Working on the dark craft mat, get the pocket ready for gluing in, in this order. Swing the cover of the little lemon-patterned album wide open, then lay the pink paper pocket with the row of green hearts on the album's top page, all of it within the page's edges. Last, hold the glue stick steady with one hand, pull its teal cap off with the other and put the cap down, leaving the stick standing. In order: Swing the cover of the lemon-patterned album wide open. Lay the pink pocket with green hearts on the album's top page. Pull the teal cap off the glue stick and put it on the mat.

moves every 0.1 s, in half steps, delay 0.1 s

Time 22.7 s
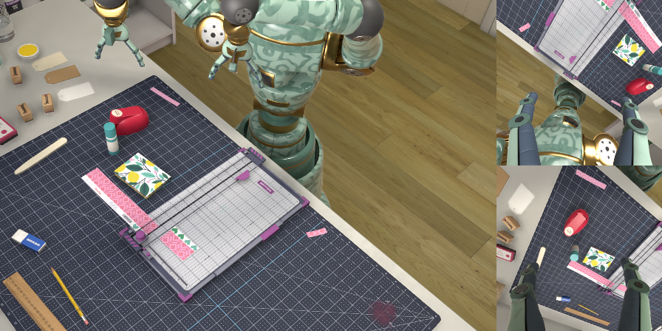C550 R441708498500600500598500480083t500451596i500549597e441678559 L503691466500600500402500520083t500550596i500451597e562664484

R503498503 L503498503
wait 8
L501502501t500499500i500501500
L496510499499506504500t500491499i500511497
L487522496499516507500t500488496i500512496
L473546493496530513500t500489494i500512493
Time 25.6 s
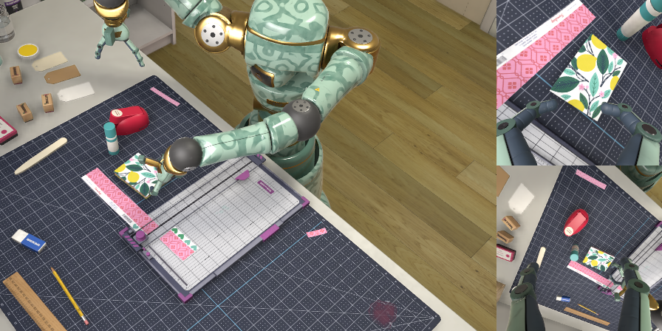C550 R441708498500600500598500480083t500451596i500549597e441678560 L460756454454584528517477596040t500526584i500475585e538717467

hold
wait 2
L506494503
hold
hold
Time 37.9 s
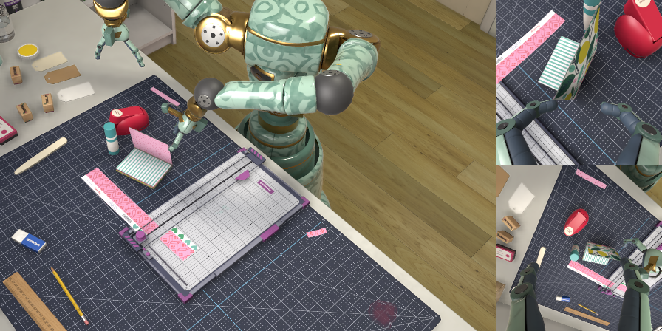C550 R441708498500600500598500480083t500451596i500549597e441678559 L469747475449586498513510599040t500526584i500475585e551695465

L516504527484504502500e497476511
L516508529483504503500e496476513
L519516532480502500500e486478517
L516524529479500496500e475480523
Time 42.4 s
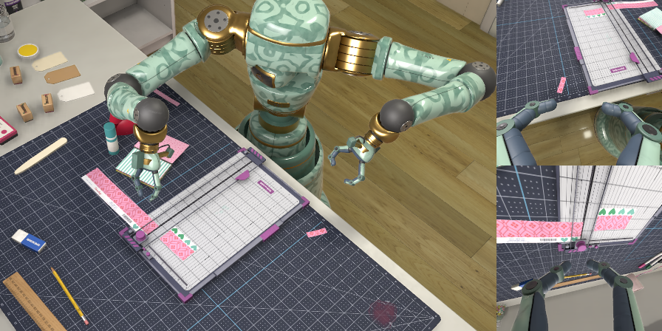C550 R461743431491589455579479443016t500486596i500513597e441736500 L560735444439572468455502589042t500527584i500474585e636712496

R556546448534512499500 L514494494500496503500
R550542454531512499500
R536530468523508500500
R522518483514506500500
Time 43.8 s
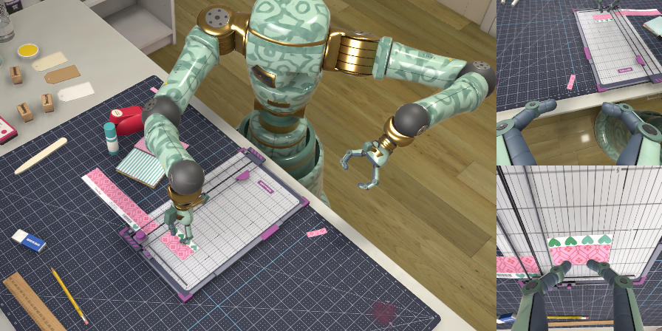C550 R476756418488598487571500430016t500486596i500513597e463732481 L564734442438570466452500588042t500527584i500474585e637713499

L500498503
hold
R499498501e496482499
Re486466500
Re484462502
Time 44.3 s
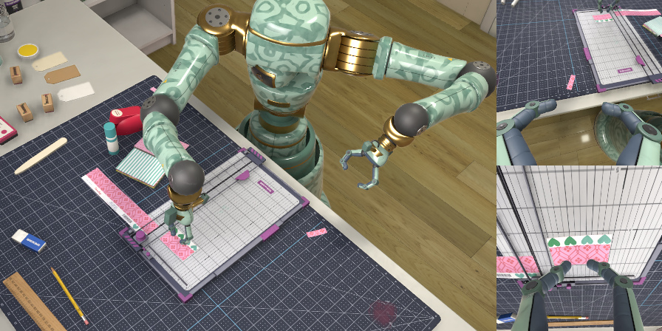C550 R476756417488598487571500430016t500486596i500513597e462731481 L564734442438570466452500588042t500527584i500474585e637713499

Re487456499
R500498503e490458502
Re496460499
Re500458497
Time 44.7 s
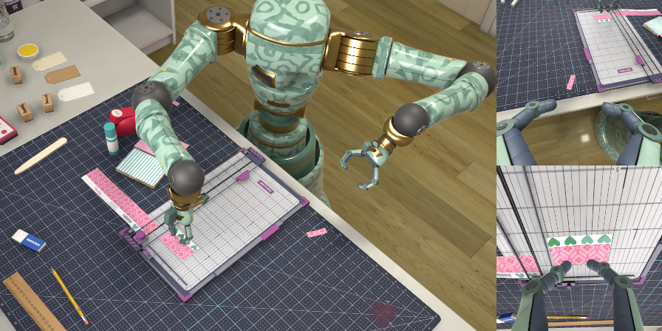C550 R476756417488598487571500430016t500486596i500513597e459722482 L564734442438570466452500588042t500527584i500474585e638713499

Re503458497
Re506462497
R500498503500498500500e508462500
Re510472498
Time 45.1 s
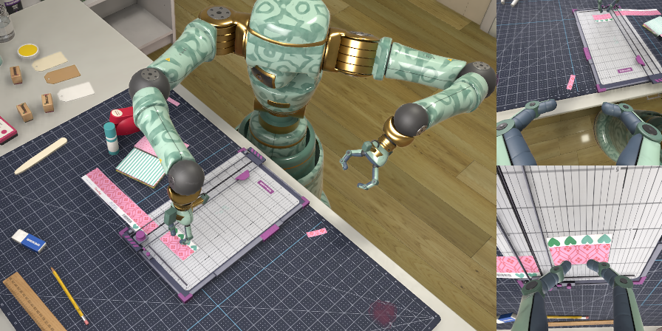C550 R476756418488598488571500430016t500486596i500513597e458713482 L564734442438571466452500588042t500527584i500474585e638713499

R499498504500500500500
hold
hold
hold
R500508503
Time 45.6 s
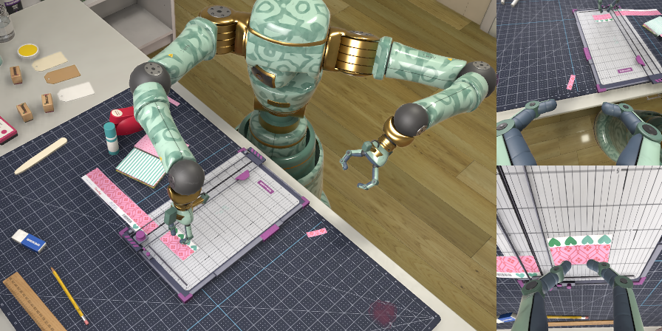C550 R476756418488598488571500430016t500486596i500513597e459709482 L564734442438570466452500588042t500527584i500474585e638713499

R500516503
R500520503
R500520503
hold
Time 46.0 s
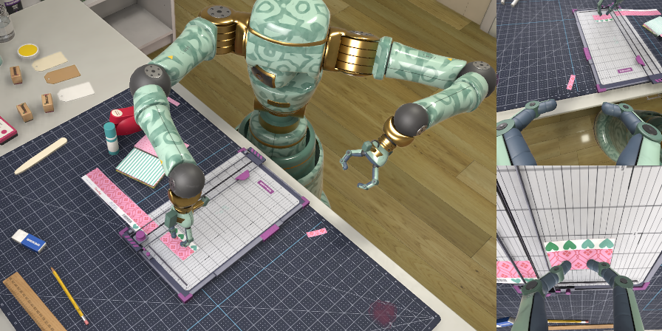C550 R476759418488598488571500430016t500486596i500513597e459711482 L564734442438570466452500588042t500527584i500474585e637713499

R499502504
hold
hold
hold
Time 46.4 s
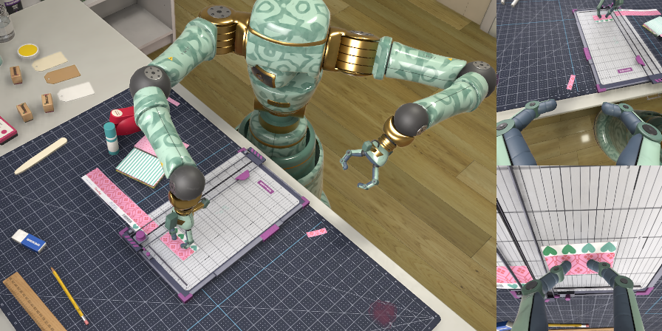C550 R476761418488598487571500430016t500486596i500513596e458711482 L564734442438570466452500588042t500527584i500474585e638713499

hold
R503502506
R510502510501500499500
R522500515i500501501
R532500522503500497500
R543500530504500496500t500501501
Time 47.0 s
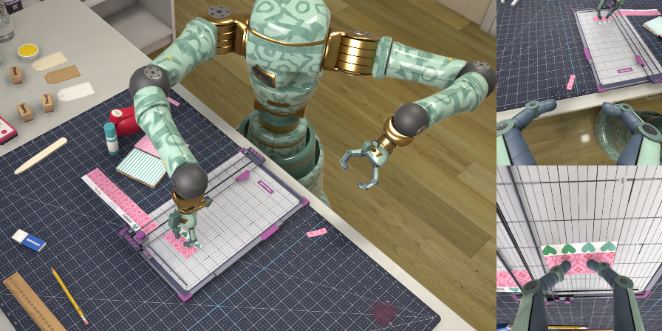C550 R479761419488599488571500430016t500486596i500513596e458711482 L564734442438570466452500588042t500527584i500474585e637713499

R552500536504502496500
R556500537504502496500i500502501e507490498
R557502538504500496500
R559502540504500496500
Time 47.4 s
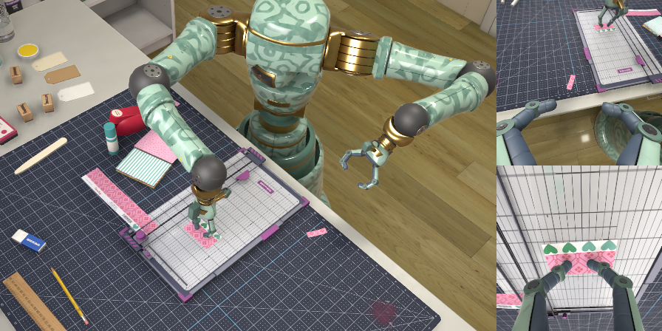C550 R491760427491599491571500429015t500487597i500513597e459709482 L564734442438570466452500588042t500527584i500474585e637713499

R559502540506502494500t500499500i500501500
R559500537506502494500
R557500538504502496500
R557500538504502496500t500499500
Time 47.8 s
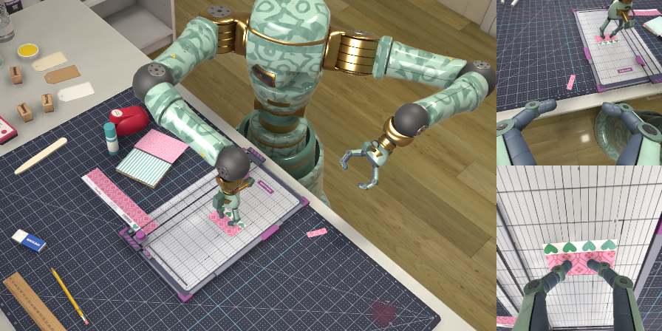C550 R504761434494600495570500429016t500487597i500513597e462709481 L564734442438570466452500588042t500527584i500474585e637713499

R557500538504500496500
R557500538503500494500
R553500537503502494500t500499500e524496490
R544500532504502496500
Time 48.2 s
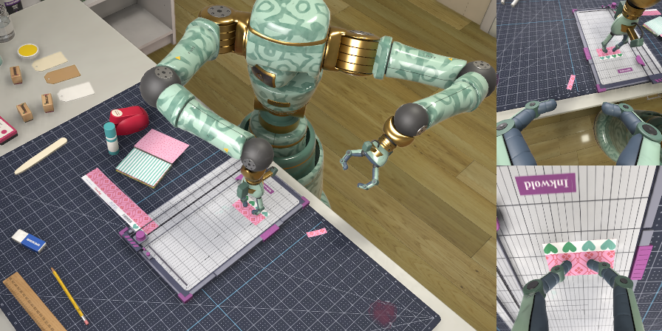C550 R516761442498600497569500428016t500487596i500513597e466708479 L564734442438570466452500588042t500527584i500474585e637713499

R536500526
R524500518503500497500t500499500
R513498510
R504490507500496500500
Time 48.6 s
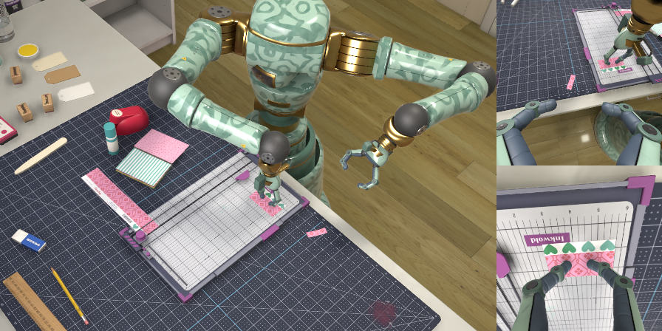C550 R523761447500600500569500428016t500486596i500513597e469708478 L564734442438570466452500588042t500527584i500474585e637713499

R499484507500484500500
R493484507500454500500
R490490510499426499500t500501500i500499500
R488494513499408499500e487502505
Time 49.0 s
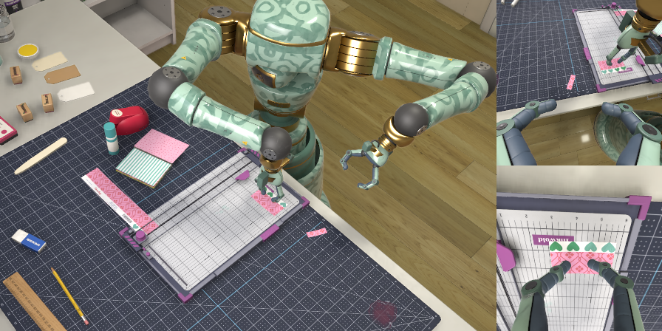C550 R523758448500600500585500447018t500486596i500514597e467708478 L564734442438570466452500588042t500527584i500474585e637713499

R488494513500400500500e486500506
R488492513499398501500e486502506
R486492514499398501500e486502506
R488494513500404500500
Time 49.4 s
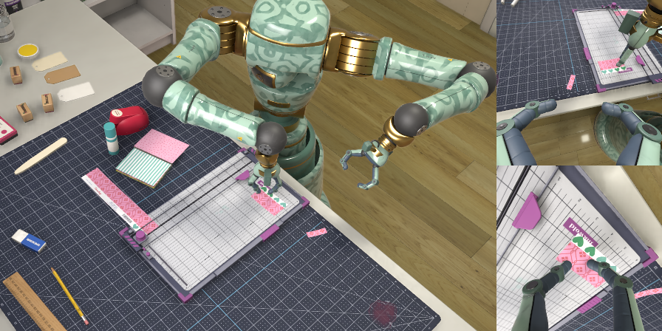C550 R521757451500600500598500519016t500487596i500513597e464708480 L564734442438570466452500588042t500527584i500474585e637713499

R489496512500416500500
R493500510500442500500
R496504507500468500500
R497504503500486500500
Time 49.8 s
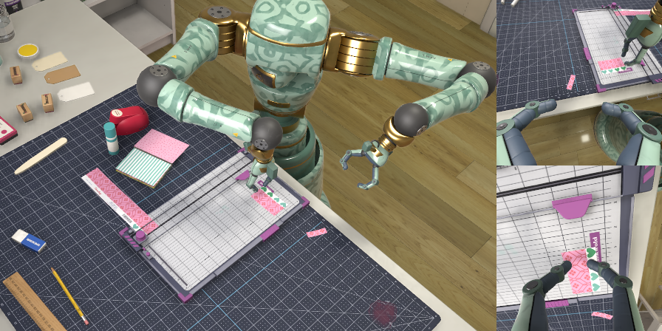C550 R519757453500600500575500566016t500487596i500513597e462709480 L564734442438570466452500588042t500527584i500474585e637713499

hold
hold
hold
R499504501499498499500
R497512503
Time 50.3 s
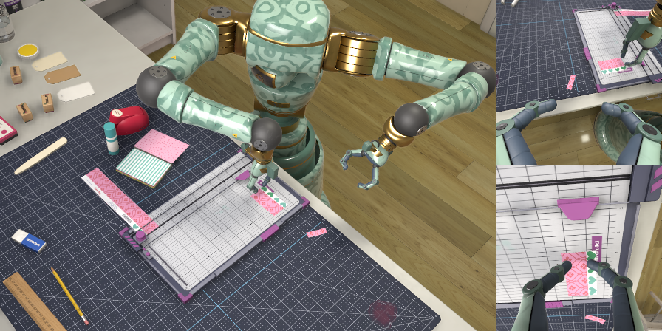C550 R519757453500600500573500569016t500487596i500513597e462710480 L564734442438570466452500588042t500527584i500474585e637713499

R496514502500498500500
R497514500500496500500
hold
hold
